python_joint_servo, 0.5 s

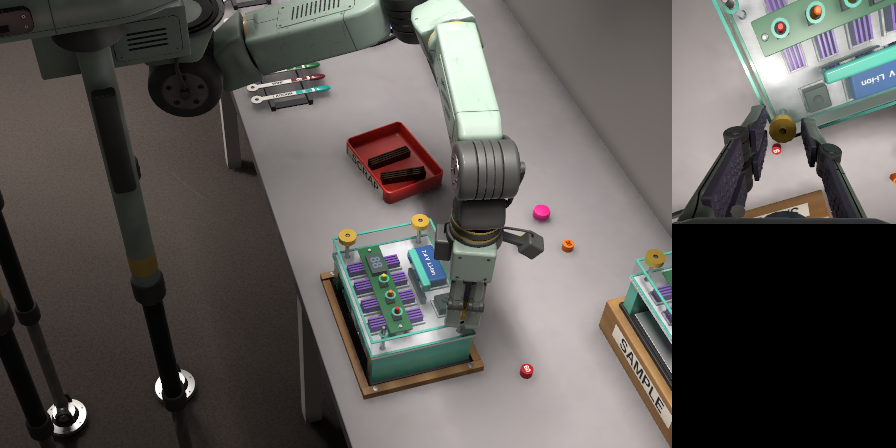R joints 12 111 90 91 69 90 -80, 502 -461 128, 0 0 -100, 38 92 0, 33. Torso joints 617. Base. Camera 110 -1181 1135, 20 66 -73, 96 -28 0
arm.servo_j([0.206, 1.929, 1.566, 1.587, 1.211, 1.572, -1.403])
arm.gripper.move(0.033)
torso.move(0.617)
base.move(0.000, 0.000, 0.000)

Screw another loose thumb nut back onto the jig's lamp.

arm.servo_j([0.206, 1.924, 1.565, 1.591, 1.216, 1.570, -2.457])
torso.move(0.619)
